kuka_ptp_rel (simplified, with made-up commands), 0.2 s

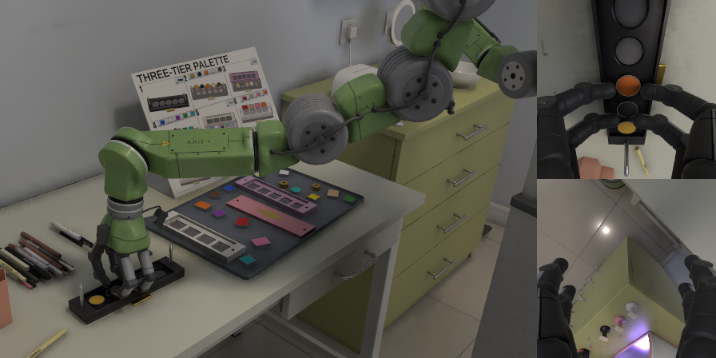R joints 10 -32 83 61 121 147 58, 436 -259 183, 0 0 -100, 60 80 0, 126, tips 18 -74 147, 18 74 147, -18 74 147, -18 -74 147. L joints 56 11 38 36 25 -97 -18, 350 628 17, -2 12 -99, -99 -14 0, 24, tips 18 21 130, 18 -19 130, -18 -15 129, -18 15 129. Torso joints 738. Base. Camera -503 1012 695, 69 -57 -44, -61 -79 6

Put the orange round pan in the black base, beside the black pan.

L: GRIP(32.6)
L: SET_thumb({thumb_x 0.0, thumb_y 1.8, thumb_z -0.3})
L: SET_index({index_x 0.0, index_y -2.8, index_z 0.6})
